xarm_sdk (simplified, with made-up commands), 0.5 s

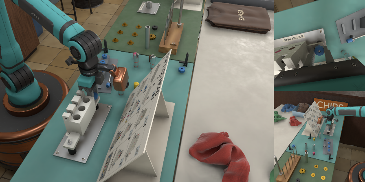R 657 -178 880, 0 0 -100, -11 99 0, 30. Camera 1051 -753 1572, -25 67 -70, 93 36 0
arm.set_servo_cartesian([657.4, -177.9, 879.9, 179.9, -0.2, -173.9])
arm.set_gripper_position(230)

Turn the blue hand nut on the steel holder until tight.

arm.set_servo_cartesian([657.5, -177.8, 879.7, 179.9, -0.1, -231.1])
arm.set_gripper_position(183)
